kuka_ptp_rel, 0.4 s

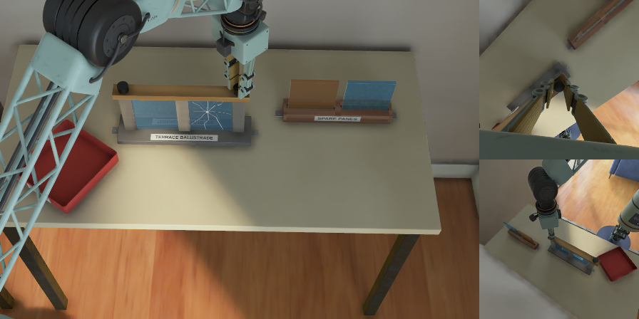R joints 35 46 81 0 53 -168, 764 -522 224, 0 0 -100, -73 -68 0, 28. Torso joints 161. Camera -313 -532 1614, 52 0 -85, 2 -100 1

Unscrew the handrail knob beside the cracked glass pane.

PTP_REL {A1 0.00, A2 0.00, A3 0.00, A4 0.00, A5 0.00, A6 0.10}
GRIP(38.0)
